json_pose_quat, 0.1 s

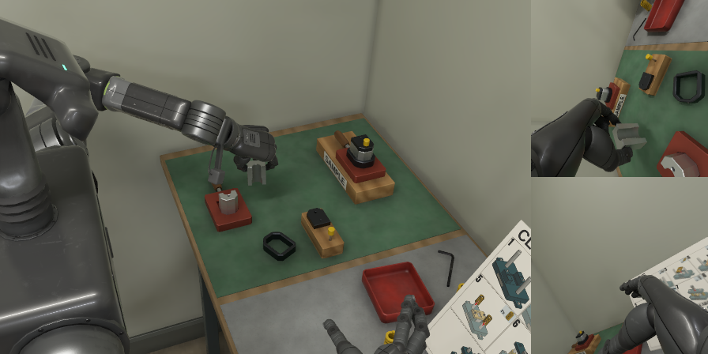R 395 -123 279, 33 93 -13, 89 -27 36, 96, tips 15 -12 123, 21 106 124, 4 106 125, -13 107 122, -28 104 102. L 406 406 142, 13 46 -88, -97 25 -1, 22, tips 16 -21 124, 15 -70 126, 7 -45 62, -10 -42 56, -22 -42 51. Base. Camera 86 -552 955, 26 72 -64, 94 -33 0
{"right": {"position": [0.395, -0.123, 0.279], "rotation": [0.272, -0.524, -0.541, -0.599], "gripper": 0.096, "thumb": [0.015, -0.012, 0.123], "index": [0.021, 0.106, 0.124], "middle": [0.004, 0.106, 0.125], "ring": [-0.013, 0.107, 0.122], "little": [-0.028, 0.104, 0.102]}, "left": {"position": [0.406, 0.406, 0.142], "rotation": [0.198, -0.593, 0.766, 0.149], "gripper": 0.022, "thumb": [0.016, -0.021, 0.124], "index": [0.015, -0.070, 0.126], "middle": [0.007, -0.045, 0.062], "ring": [-0.010, -0.042, 0.056], "little": [-0.022, -0.042, 0.051]}, "base": [0.000, 0.000, 0.000]}

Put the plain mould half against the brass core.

{"right": {"rotation": [0.272, -0.525, -0.540, -0.599]}, "left": {"position": [0.361, 0.437, 0.130], "rotation": [0.180, -0.662, 0.708, 0.170], "gripper": 0.007, "thumb": [0.016, -0.037, 0.121], "index": [0.017, -0.054, 0.121], "middle": [0.007, -0.044, 0.063], "little": [-0.021, -0.041, 0.051]}}
